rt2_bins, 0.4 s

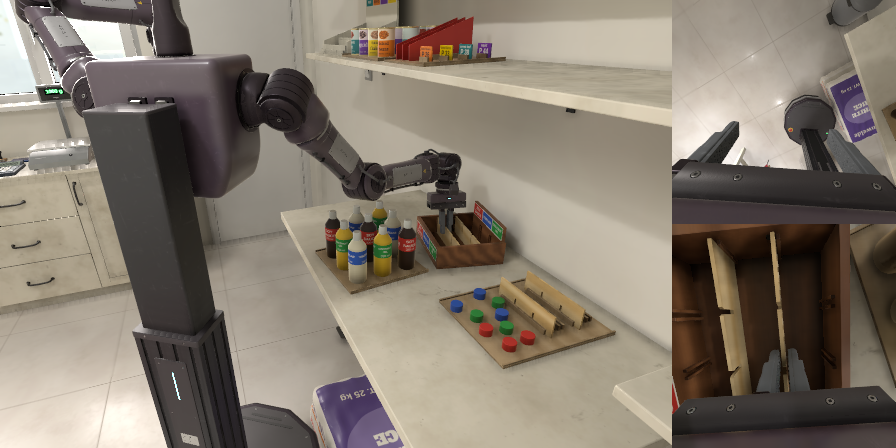R 497 -560 56, -16 -6 -98, -34 94 0, 10. L 433 298 439, 0 0 -100, 0 -100 0, 110. Base. Camera -745 -555 647, 87 25 -42, 26 -97 -4

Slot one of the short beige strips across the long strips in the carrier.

0 127 127 133 128 128 128 200 128 128 128 128 128 128 0 128 128 128
